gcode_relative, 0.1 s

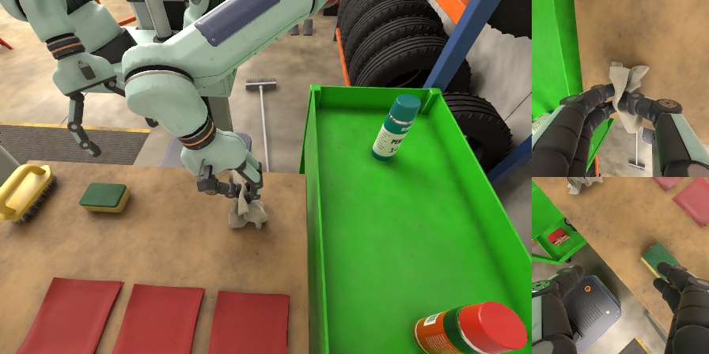R 450 48 927, 32 31 -90, 71 -71 1, 120, tips 0 -73 177, 15 70 178, -15 70 178. L 573 352 887, -4 30 -95, 13 -94 -30, 0, tips 0 8 173, 15 -10 176, -15 -9 176. Camera 872 433 1345, -60 -6 -80, -8 100 -2

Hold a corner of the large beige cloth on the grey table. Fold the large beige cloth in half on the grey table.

T2 G91 G1 X1.2 Y-7.7 Z-7.7 A1.8 B0.2 C-0.2 S0.0
